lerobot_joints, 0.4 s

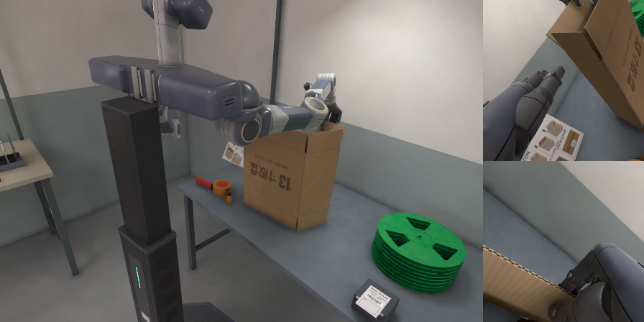R joints 11 87 -64 26 57 -71 20, 740 -191 501, -16 2 -99, 98 -10 -16, 1, tips 16 29 124, 21 44 123, 5 46 125, -12 47 121, -28 50 109. L joints 35 50 3 75 53 -111 -62, 533 350 499, 14 -18 -97, -61 76 -23, 30, tips 56 -104 74, 27 -143 97, 5 -154 102, -18 -145 97, -39 -121 88. Torso joints 780. Base. Camera -520 -699 996, 70 55 -46, 63 -78 2
{"right_j1.pos": 10.9, "right_j2.pos": 86.8, "right_j3.pos": -64.4, "right_j4.pos": 26.2, "right_j5.pos": 56.6, "right_j6.pos": -71.4, "right_j7.pos": 19.7, "right_grip.pos": 1, "right_thumb_x.pos": 15.7, "right_thumb_y.pos": 28.9, "right_thumb_z.pos": 124.2, "right_index_x.pos": 20.6, "right_index_y.pos": 43.7, "right_index_z.pos": 123.2, "right_middle_x.pos": 5.2, "right_middle_y.pos": 45.9, "right_middle_z.pos": 124.5, "right_ring_x.pos": -12.1, "right_ring_y.pos": 47.3, "right_ring_z.pos": 121.0, "right_little_x.pos": -27.6, "right_little_y.pos": 49.7, "right_little_z.pos": 109.4, "left_j1.pos": 35.0, "left_j2.pos": 49.7, "left_j3.pos": 3.0, "left_j4.pos": 74.8, "left_j5.pos": 52.6, "left_j6.pos": -111.0, "left_j7.pos": -62.0, "left_grip.pos": 31, "left_thumb_x.pos": 56.0, "left_thumb_y.pos": -103.9, "left_thumb_z.pos": 74.1, "left_index_x.pos": 26.6, "left_index_y.pos": -143.4, "left_index_z.pos": 96.8, "left_middle_x.pos": 4.6, "left_middle_y.pos": -153.5, "left_middle_z.pos": 101.7, "left_ring_x.pos": -17.9, "left_ring_y.pos": -145.2, "left_ring_z.pos": 97.1, "left_little_x.pos": -39.5, "left_little_y.pos": -120.5, "left_little_z.pos": 88.3, "t1.pos": 780.4, "forward.pos": 0.0, "left.pos": 0.0, "turn_left.pos": 0.0}

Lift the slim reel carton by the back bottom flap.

{"right_j1.pos": 10.3, "right_j2.pos": 87.0, "right_j3.pos": -64.4, "right_j4.pos": 25.2, "right_j5.pos": 56.5, "right_j6.pos": -71.2, "right_j7.pos": 19.5, "right_grip.pos": 34, "right_thumb_x.pos": 15.6, "right_thumb_y.pos": 14.5, "right_thumb_z.pos": 124.1, "right_index_x.pos": 21.5, "right_index_y.pos": 73.9, "right_index_z.pos": 123.7, "right_middle_x.pos": 4.4, "right_middle_y.pos": 67.8, "right_middle_z.pos": 125.4, "right_ring_x.pos": -12.1, "right_ring_y.pos": 70.2, "right_ring_z.pos": 121.7, "right_little_x.pos": -28.1, "right_little_y.pos": 73.0, "right_little_z.pos": 109.4, "left_j1.pos": 35.0, "left_j2.pos": 49.7, "left_j3.pos": 3.0, "left_j4.pos": 74.7, "left_j5.pos": 52.6, "left_j6.pos": -111.0, "left_j7.pos": -62.0, "left_grip.pos": 31, "left_thumb_x.pos": 56.0, "left_thumb_y.pos": -104.0, "left_thumb_z.pos": 74.0, "left_index_x.pos": 26.7, "left_index_y.pos": -143.4, "left_index_z.pos": 96.8, "left_middle_x.pos": 4.3, "left_middle_y.pos": -152.7, "left_middle_z.pos": 102.1, "left_ring_x.pos": -17.6, "left_ring_y.pos": -144.5, "left_ring_z.pos": 97.6, "left_little_x.pos": -39.5, "left_little_y.pos": -122.9, "left_little_z.pos": 84.9, "t1.pos": 780.4, "forward.pos": 0.0, "left.pos": -0.2, "turn_left.pos": 0.0}
